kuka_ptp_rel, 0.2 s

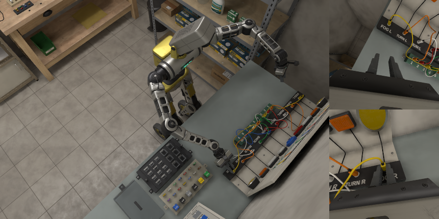R joints 78 32 -104 62 -153 30 79, 718 -242 898, 85 -1 -53, -1 -100 0, 12. L joints 103 59 -104 75 -96 68 33, 578 437 1014, 40 11 -91, 27 -96 0, 28. Torso joints 419. Base. Camera 726 -736 2469, -34 29 -89, 71 70 -5

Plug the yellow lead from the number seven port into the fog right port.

R: PTP_REL {A1 -0.07, A2 -0.18, A3 -0.03, A4 -0.37, A5 0.13, A6 -0.18, A7 -0.11}
R: GRIP(0.0)
L: PTP_REL {A1 -0.02, A2 -0.07, A3 0.00, A4 -0.10, A5 0.03, A6 0.00, A7 -0.03}
